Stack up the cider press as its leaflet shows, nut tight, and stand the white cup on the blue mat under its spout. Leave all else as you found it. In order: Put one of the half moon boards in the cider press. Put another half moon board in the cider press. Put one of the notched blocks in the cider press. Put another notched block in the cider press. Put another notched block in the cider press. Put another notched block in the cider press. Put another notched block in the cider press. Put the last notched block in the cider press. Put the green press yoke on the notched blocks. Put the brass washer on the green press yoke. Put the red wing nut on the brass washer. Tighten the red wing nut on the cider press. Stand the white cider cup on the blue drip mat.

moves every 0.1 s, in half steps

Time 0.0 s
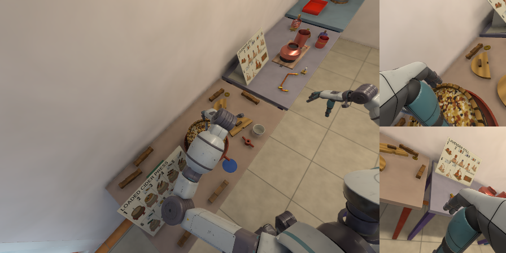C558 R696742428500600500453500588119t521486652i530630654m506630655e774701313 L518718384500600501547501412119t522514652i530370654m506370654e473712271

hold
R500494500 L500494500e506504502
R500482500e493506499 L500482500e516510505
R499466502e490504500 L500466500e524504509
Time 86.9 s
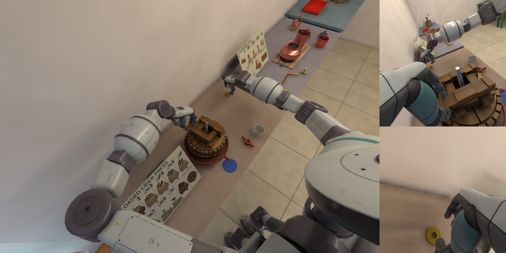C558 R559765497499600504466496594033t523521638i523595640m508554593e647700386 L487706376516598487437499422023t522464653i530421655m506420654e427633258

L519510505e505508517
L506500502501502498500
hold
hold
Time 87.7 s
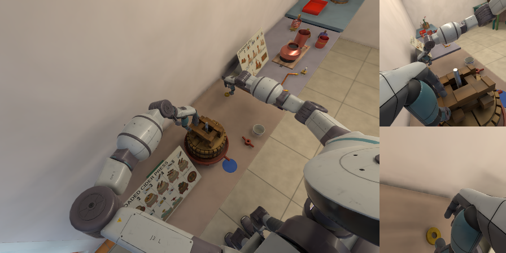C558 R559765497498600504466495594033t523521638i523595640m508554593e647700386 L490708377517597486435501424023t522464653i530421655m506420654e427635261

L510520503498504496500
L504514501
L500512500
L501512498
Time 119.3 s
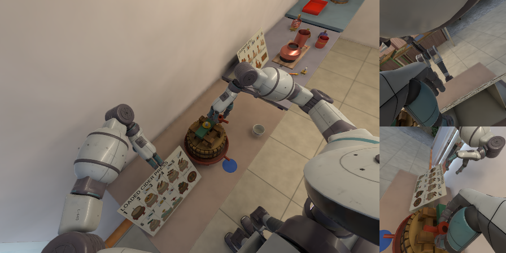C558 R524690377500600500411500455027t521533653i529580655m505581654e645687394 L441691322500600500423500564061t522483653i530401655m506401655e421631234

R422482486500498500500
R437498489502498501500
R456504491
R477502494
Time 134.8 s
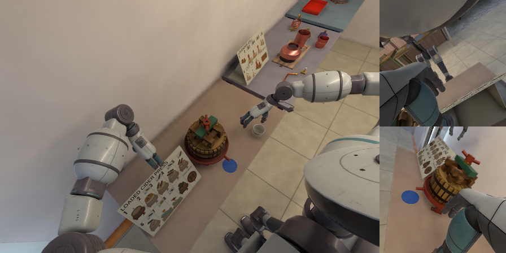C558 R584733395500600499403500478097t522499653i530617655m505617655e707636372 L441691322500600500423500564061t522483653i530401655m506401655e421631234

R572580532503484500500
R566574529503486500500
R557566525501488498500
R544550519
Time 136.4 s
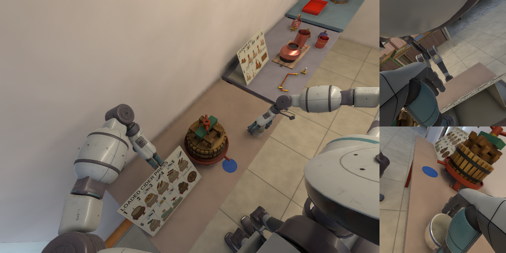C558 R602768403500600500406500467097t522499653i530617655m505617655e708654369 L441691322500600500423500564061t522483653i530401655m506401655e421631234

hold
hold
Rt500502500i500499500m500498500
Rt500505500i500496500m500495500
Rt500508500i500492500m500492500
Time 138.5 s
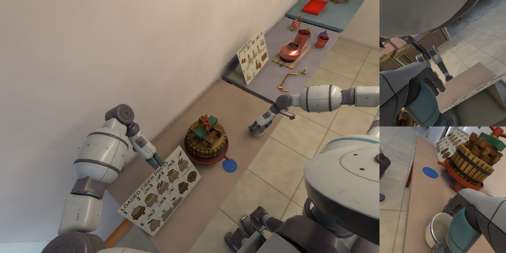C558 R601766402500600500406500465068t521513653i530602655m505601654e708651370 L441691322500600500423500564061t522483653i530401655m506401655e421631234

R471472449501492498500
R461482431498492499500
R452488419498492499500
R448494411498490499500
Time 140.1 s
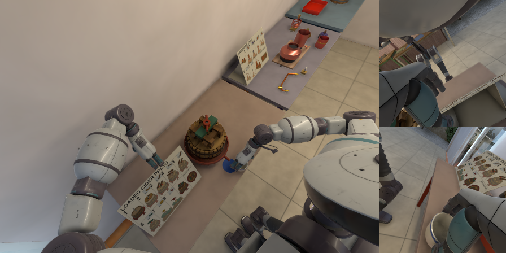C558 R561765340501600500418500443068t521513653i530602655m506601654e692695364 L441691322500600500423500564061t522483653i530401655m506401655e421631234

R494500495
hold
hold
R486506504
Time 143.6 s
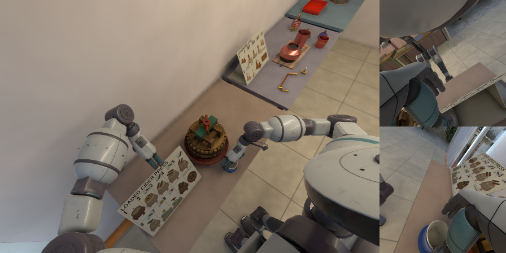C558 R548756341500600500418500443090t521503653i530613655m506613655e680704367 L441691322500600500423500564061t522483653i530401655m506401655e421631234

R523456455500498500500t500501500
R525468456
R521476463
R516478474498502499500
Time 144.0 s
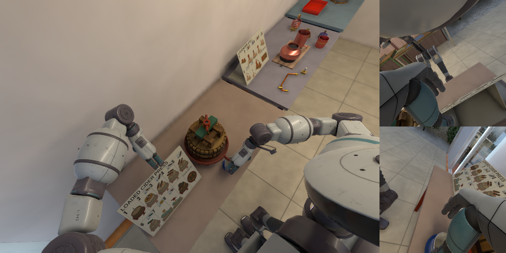C558 R553749333500600500418500442089t521503653i530613655m506612655e683700367 L441691322500600500423500564061t522483653i530401655m506401655e421631234

R510484485
hold
R500498500500500500500
hold
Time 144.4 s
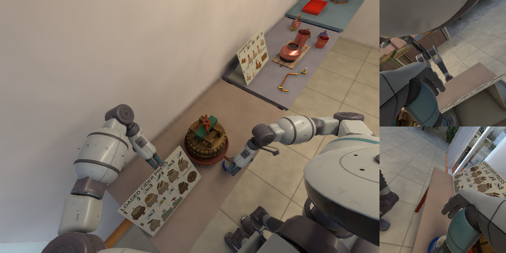C558 R554747330500600500418500443089t521503653i530613655m506612655e684700367 L441691322500600500423500564061t522483653i530401655m506401655e421631234

R500500500
hold
hold
hold
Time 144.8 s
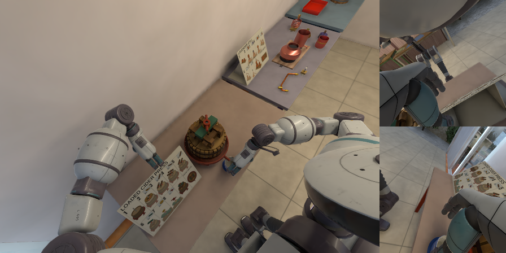C558 R554747330500600500418500443089t521503653i530613655m506612655e684700367 L441691322500600500423500564061t522483653i530401655m506401655e421631234

hold
hold
hold
hold
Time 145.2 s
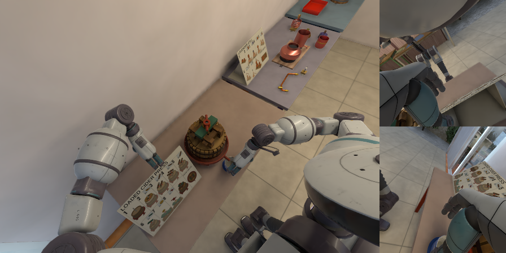C558 R554747330500600500418500443089t521503653i530613655m506612655e684700367 L441691322500600500423500564061t522483653i530401655m506401655e421631234

done
